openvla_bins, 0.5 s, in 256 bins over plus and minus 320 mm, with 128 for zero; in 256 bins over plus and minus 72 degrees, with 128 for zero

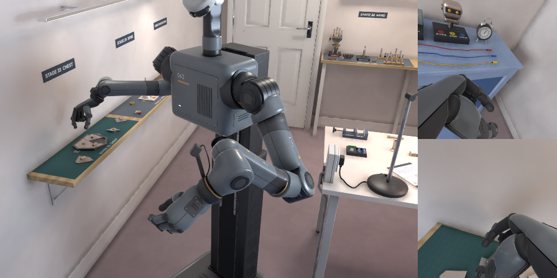R -586 -61 1758, -7 100 -4, -95 -5 31, 19, tips 17 22 123, 26 71 125, 6 43 75, -13 40 67. L -119 180 922, -61 25 75, 45 -68 59, 8, tips 16 -29 123, 25 -63 125, 6 -44 75, -13 -40 67. Base. Camera 887, 1 -89 -46

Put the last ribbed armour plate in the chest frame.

130 135 124 123 96 111 50 128 128 128 128 128 128 128 128 128 128 128 128 128 128 128 128 128 128 22 128 128 128 128 128 128 128 128 128 128 128 128 128 128 128
